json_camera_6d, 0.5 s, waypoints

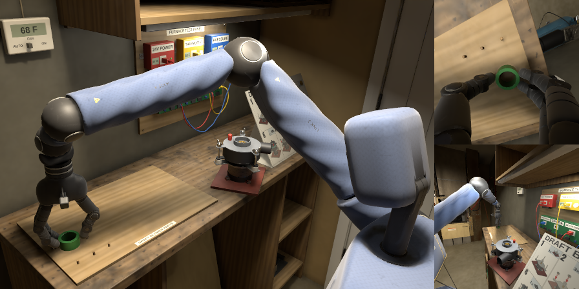R -373 227 930, -4 91 42, -93 12 -35, 46, tips 0 -35 177, 15 34 178, -15 34 178. Base. Camera 654, 4 -91 -42
{"arm": {"position": [-0.373, 0.227, 0.930], "rotation": [0.362, 0.405, -0.840, -0.931, 0.115, -0.346], "gripper": 0.046, "thumb": [0.000, -0.035, 0.177], "index": [0.015, 0.034, 0.178], "middle": [-0.015, 0.034, 0.178]}, "base": [0.000, 0.000, 0.000]}

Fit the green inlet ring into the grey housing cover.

{"arm": {"position": [-0.373, 0.227, 0.930], "rotation": [0.361, 0.409, -0.838, -0.931, 0.111, -0.347], "gripper": 0.027, "thumb": [0.000, -0.024, 0.174], "index": [0.015, 0.025, 0.176], "middle": [-0.015, 0.026, 0.176]}, "base": [0.000, 0.000, 0.000]}
